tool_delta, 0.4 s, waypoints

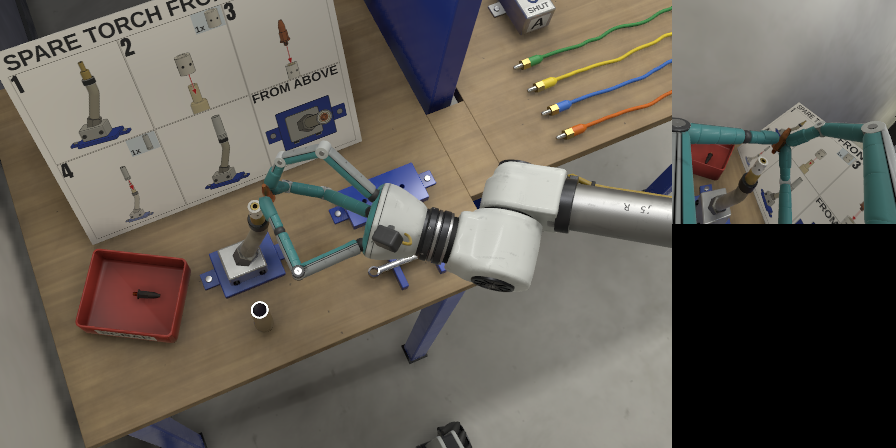R -93 742 338, -96 -1 28, 28 -5 96, 8, tips 0 -13 167, 7 6 166, -7 6 165. Camera 980, 1 93 37, 100 -1 0

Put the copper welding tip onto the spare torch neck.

R490498521498512500496t500505498i501497499m499498500
